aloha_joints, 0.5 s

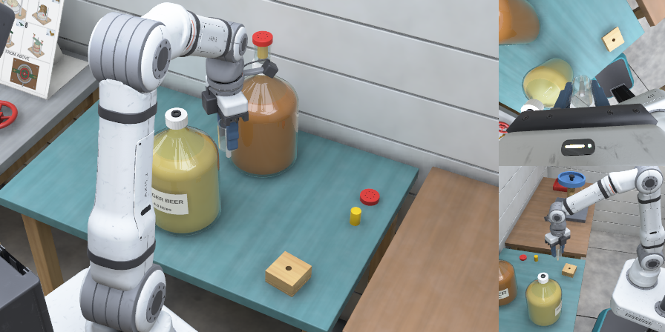R joints -22 11 114 0 55 47, 468 163 304, 0 -1 -100, -43 -90 1, 37. Torso joints 453. Camera -419 -737 1353, 54 51 -67, 68 -73 -1
[-0.383, 0.196, 1.983, -0.007, 0.968, 0.829, 0.34, 0.453]

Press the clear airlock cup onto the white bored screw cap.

[-0.579, 0.241, 1.752, 0.000, 1.153, 0.947, 0.25, 0.453]
